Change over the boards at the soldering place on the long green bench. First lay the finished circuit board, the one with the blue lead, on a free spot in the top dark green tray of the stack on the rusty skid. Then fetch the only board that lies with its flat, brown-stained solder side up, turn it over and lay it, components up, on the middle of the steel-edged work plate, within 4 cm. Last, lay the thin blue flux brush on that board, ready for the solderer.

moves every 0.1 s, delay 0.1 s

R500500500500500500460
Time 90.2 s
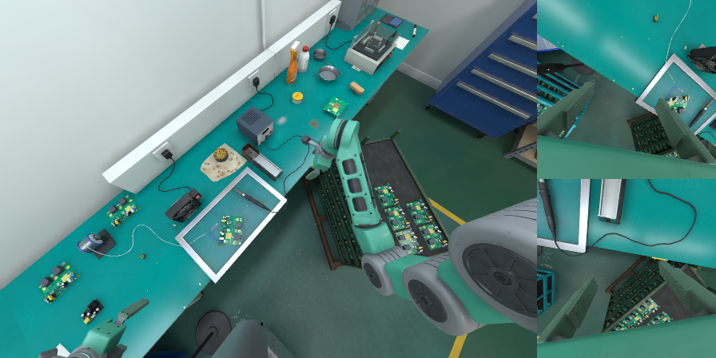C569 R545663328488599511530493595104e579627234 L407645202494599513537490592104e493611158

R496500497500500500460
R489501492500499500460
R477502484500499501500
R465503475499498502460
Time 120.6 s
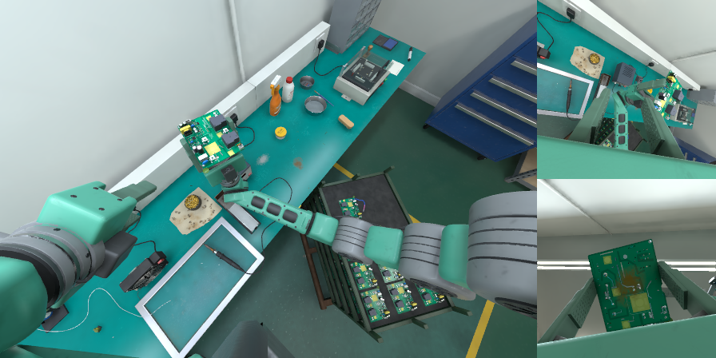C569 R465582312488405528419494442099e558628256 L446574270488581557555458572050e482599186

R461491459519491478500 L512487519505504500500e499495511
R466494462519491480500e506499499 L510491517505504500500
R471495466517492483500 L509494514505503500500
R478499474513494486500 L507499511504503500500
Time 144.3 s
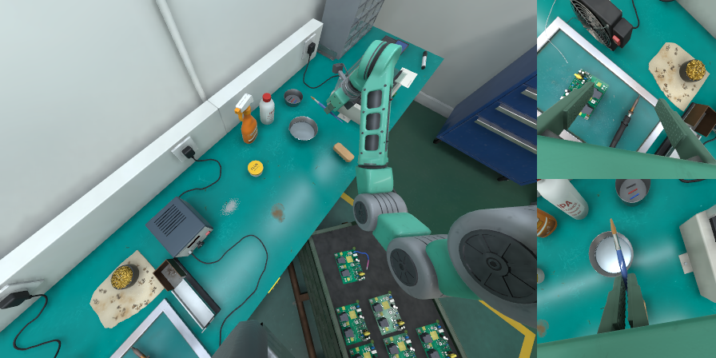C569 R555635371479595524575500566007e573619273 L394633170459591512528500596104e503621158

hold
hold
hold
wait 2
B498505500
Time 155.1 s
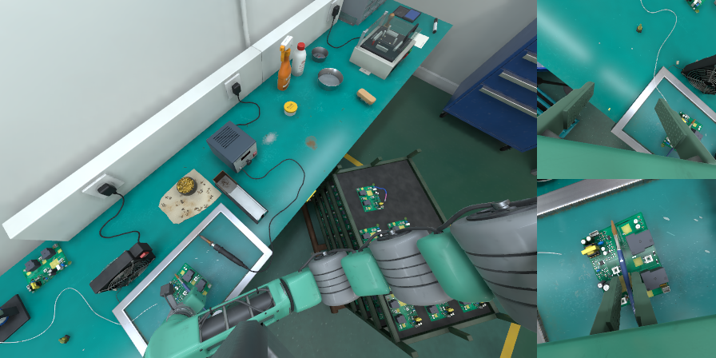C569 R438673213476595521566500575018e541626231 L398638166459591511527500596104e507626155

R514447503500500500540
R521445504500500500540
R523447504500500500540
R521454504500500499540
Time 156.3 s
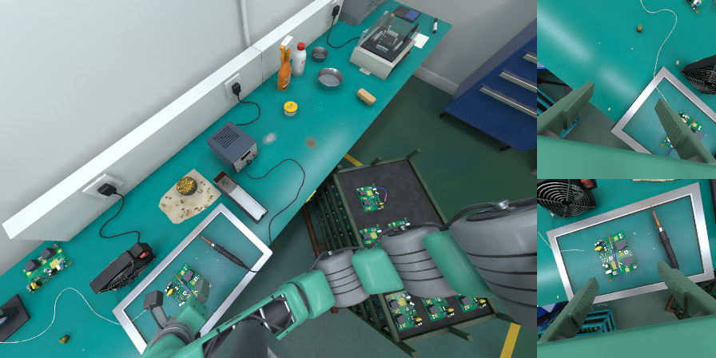C569 R450639216476595520567501574104e544622232 L398638165459591511527500596104e507626155

hold
hold
hold
hold
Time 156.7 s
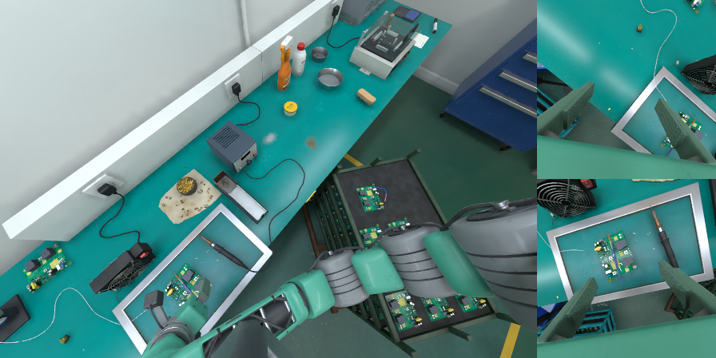C569 R450639216476595520567501574104e544622232 L398638165459591511527500596104e507626155

hold
hold
hold
hold
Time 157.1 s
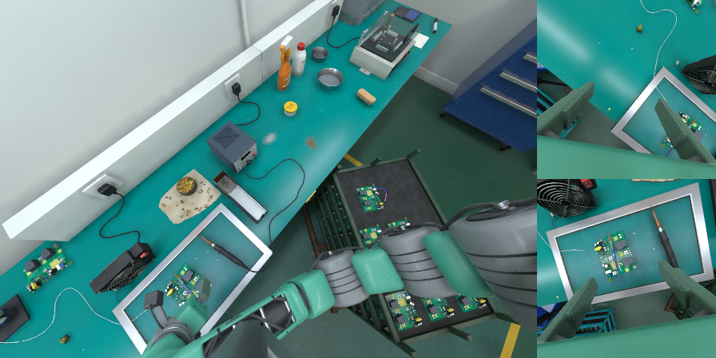C569 R450639216476595520567501574104e544622232 L398638165459591511527500596104e507626155

done
